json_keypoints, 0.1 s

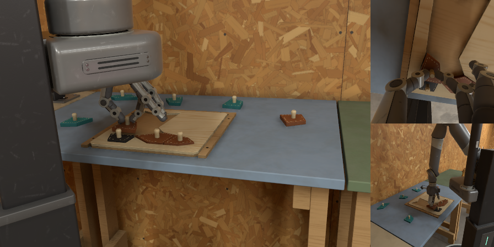R 224 276 60, 5 -4 -100, 78 -62 6, 10, tips 0 -18 175, 30 95 176, 0 15 177, -30 106 172. Base. Camera -173 -687 366, 49 81 -31, 85 -53 -5
{"arm": {"points": [218.7, 280.5, 179.4, 212.6, 285.5, 58.7, 236.1, 267.1, 60.4], "thumb": [0.0, -18.4, 175.0], "index": [30.3, 95.0, 176.1], "middle": [0.0, 14.8, 177.1], "ring": [-30.3, 105.8, 171.7]}, "base": [0.0, 0.0, 0.000]}

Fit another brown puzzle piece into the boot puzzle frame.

{"arm": {"points": [217.9, 281.2, 170.2, 215.7, 283.2, 49.9, 231.4, 270.9, 51.0], "thumb": [0.0, -13.0, 173.2], "index": [30.3, 95.0, 176.0], "middle": [0.0, 5.9, 173.3], "ring": [-30.3, 108.0, 170.2]}}
